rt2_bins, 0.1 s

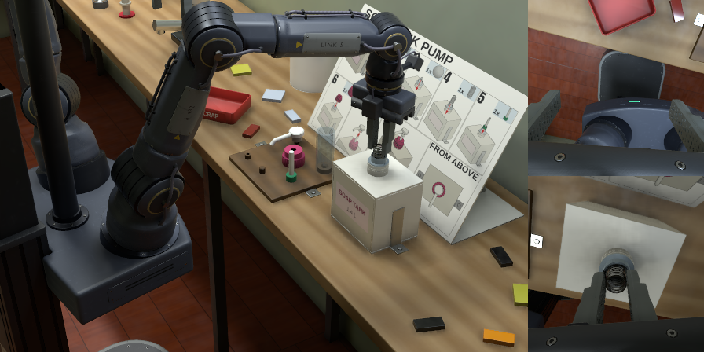R 430 -446 193, 0 0 -100, 17 -99 0, 21. L 351 138 298, 0 0 -100, 0 -100 0, 110. Base. Camera -569 -1365 1024, 51 65 -56, 78 -62 -1

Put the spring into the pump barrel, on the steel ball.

0 127 127 127 128 128 128 211 128 128 128 128 128 128 0 128 128 128
